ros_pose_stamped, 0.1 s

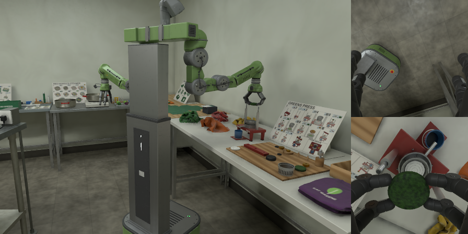R 509 -384 235, -1 0 -100, -14 99 0, 39, tips 19 -28 130, 18 27 130, -18 26 130, -18 -27 131. L 5 618 201, 0 0 -100, 81 59 0, 126, tips 18 74 147, 18 -74 147, -18 -74 147, -18 74 147. Base. Camera -1153 -1113 530, 74 64 -22, 66 -76 1
right_pose: {position: {x: 0.5090, y: -0.3842, z: 0.2348}, orientation: {x: 0.070, y: -0.998, z: -0.001, w: 0.006}}
right_gripper: {position: 0.0389}
right_thumb: {thumb_x: 0.0188, thumb_y: -0.0281, thumb_z: 0.1304}
right_index: {index_x: 0.0184, index_y: 0.0268, index_z: 0.1302}
right_middle: {middle_x: -0.0184, middle_y: 0.0257, middle_z: 0.1302}
right_ring: {ring_x: -0.0184, ring_y: -0.0275, ring_z: 0.1305}
left_pose: {position: {x: 0.0054, y: 0.6180, z: 0.2013}, orientation: {x: -0.451, y: -0.892, z: 0.000, w: 0.001}}
left_gripper: {position: 0.1261}
left_thumb: {thumb_x: 0.0184, thumb_y: 0.0740, thumb_z: 0.1466}
left_index: {index_x: 0.0184, index_y: -0.0741, index_z: 0.1465}
left_middle: {middle_x: -0.0184, middle_y: -0.0741, middle_z: 0.1465}
left_ring: {ring_x: -0.0184, ring_y: 0.0741, ring_z: 0.1465}
base: {forward: 0.0000, left: 0.0000, turn_left: 0.000}

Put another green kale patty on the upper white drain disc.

right_pose: {position: {x: 0.5249, y: -0.3677, z: 0.2089}, orientation: {x: 0.103, y: -0.995, z: 0.000, w: 0.002}}
right_gripper: {position: 0.0240}
right_thumb: {thumb_x: 0.0188, thumb_y: -0.0262, thumb_z: 0.1298}
right_index: {index_x: 0.0184, index_y: 0.0241, index_z: 0.1295}
right_middle: {middle_x: -0.0184, middle_y: 0.0228, middle_z: 0.1292}
right_ring: {ring_x: -0.0184, ring_y: -0.0237, ring_z: 0.1290}
left_pose: {position: {x: 0.0053, y: 0.6178, z: 0.2008}, orientation: {x: -0.451, y: -0.892, z: 0.000, w: 0.000}}
base: {forward: 0.0001, left: 0.0000, turn_left: 0.000}
